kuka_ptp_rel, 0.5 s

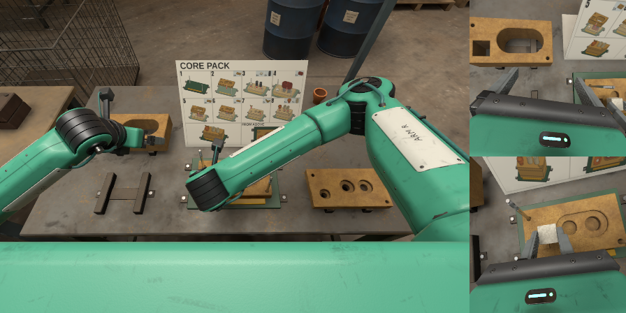R joints 76 6 -110 119 -146 96 119, 431 58 99, 60 1 -80, 0 -100 0, 35. L joints 22 55 -31 134 -142 83 44, 508 272 174, 56 -10 -82, -17 -99 0, 110. Torso joints 742. Base. Head 0 57. Camera 125 3 670, 54 0 -84, 0 -100 0

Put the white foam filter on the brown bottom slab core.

R: PTP_REL {A1 -1.90, A2 -3.87, A3 -1.37, A4 -3.83, A5 -0.91, A6 -0.13, A7 1.21}
R: GRIP(30.5)
L: PTP_REL {A1 0.17, A2 0.00, A3 0.07, A4 0.06, A5 0.19, A6 0.18, A7 0.00}
SET_torso({t1 -1.5})
